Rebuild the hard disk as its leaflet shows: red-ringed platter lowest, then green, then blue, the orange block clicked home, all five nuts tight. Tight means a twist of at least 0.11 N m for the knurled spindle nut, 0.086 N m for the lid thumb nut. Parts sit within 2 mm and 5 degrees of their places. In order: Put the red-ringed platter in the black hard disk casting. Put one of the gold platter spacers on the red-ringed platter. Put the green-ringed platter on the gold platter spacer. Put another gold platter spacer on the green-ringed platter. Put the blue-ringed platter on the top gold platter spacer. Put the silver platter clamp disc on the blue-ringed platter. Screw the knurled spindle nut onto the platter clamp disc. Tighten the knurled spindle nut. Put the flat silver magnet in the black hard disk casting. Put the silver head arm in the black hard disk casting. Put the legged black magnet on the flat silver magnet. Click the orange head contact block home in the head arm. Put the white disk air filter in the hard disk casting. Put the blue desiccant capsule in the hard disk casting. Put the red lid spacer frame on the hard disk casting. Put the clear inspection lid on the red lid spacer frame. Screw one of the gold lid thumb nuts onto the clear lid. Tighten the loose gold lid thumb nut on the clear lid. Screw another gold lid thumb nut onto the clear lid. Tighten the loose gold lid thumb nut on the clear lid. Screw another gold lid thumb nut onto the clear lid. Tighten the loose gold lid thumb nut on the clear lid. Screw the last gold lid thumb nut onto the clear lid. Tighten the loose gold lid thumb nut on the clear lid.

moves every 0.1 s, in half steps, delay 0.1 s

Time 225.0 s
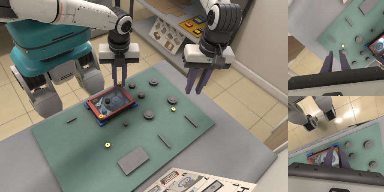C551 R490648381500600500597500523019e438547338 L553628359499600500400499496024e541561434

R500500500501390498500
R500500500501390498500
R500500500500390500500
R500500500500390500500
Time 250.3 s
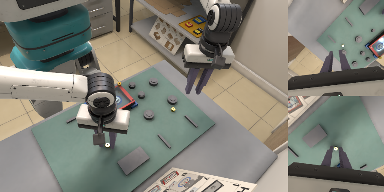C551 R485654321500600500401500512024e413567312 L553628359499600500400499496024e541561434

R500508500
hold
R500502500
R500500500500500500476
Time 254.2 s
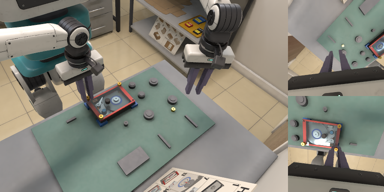C551 R464647360500600500421500438013e410560312 L553628359499600500400499496024e541561434

R500506500
hold
hold
R500502500500544500500
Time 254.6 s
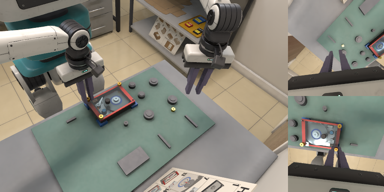C551 R464647360500600500421500438013e410561312 L553628359499600500400499496024e541561434

R500502500500588500500e500496500
R500502500500602500500
R500502500500604500500
R500502500500604500500e500496500
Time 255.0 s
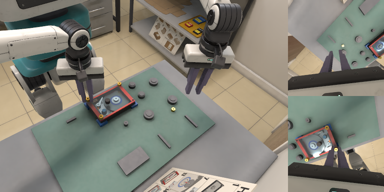C551 R464647360500600500400500505013e410560312 L553628359499600500400499496024e541561434

R500502500500604500500
R500502500500604500500
R500502500500604500500e503494503
R500502500500604500500
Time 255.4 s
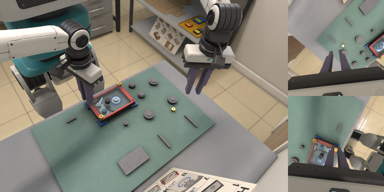C551 R464647360500600500426500568013e410560312 L553628359499600500400499496024e541561434

R500502500500604500500
R500502500500604500500
R500502500500604500500
R500502500500604500500e500494500
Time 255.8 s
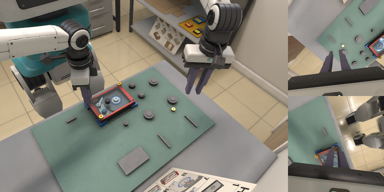C551 R464647360500600500496500600013e410559312 L553628359499600500400499496024e541561434

R500502500500604500500
R500502500500604500500
R500502500500604500500
R500502500500604500500e503494503
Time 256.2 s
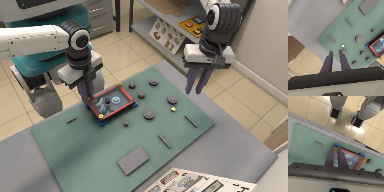C551 R464647360500600500569500573013e411558312 L553628359499600500400499496024e541561434

R500502500500604500500
R500502500500604500500
R500502500500604500500
R500502500500604500500e501490503
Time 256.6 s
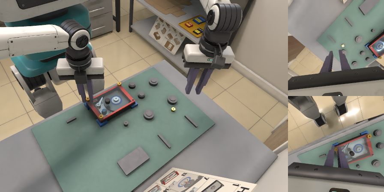C551 R464648360500600500600500502013e411557313 L553628359499600500400499496024e541561434

R500502500500598500510
R500502500500560500506
R500500500500520500500
hold
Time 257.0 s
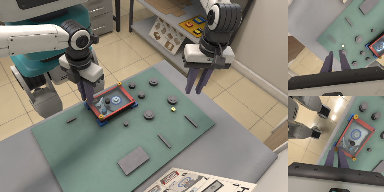C551 R464648360500600500586500448013e411556313 L553628359499600500400499496024e541561434

hold
hold
R500500500500492500500
R500500500500454500500
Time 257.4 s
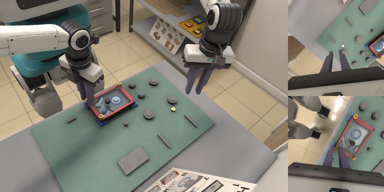C551 R464648360500600500586500449019e411556313 L553628359499600500400499496024e541561434

R500500500500412500500
R500500500500394500500
R500500500500392500500e497502497
R500500500500390500500
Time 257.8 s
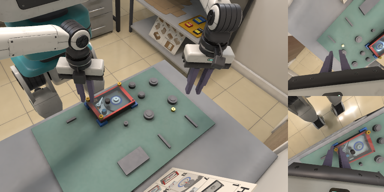C551 R464648360500600500598500521019e411557313 L553628359499600500400499496024e541561434

R500500500500390500500
R500500500500390500500
R500500500500390500500e500502500
R500500500500390500500
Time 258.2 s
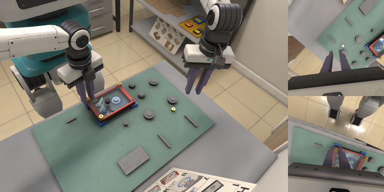C551 R464648360500600500558500581019e411558312 L553628359499600500400499496024e541561434

R500500500500390500500
R500502500502390501500
R500500500502390501500e500502500
R501500498500392500500
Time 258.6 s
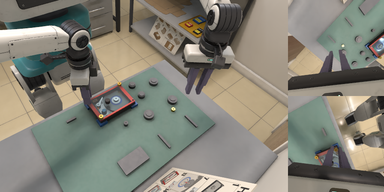C551 R464648360500600500479500598019e410559312 L553628359499600500400499496024e541561434

R501500498501392498500
R500500500500390500500
R500500500500390500500e500498500
R499500502500390500500
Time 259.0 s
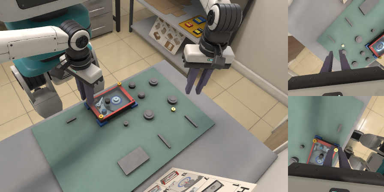C551 R464648360500600500413500550019e410560312 L553628359499600500400499496024e541561434

R500500500500390500500
R500500500500390500500
R500500500500392500500
R500500500500392500500e500500500
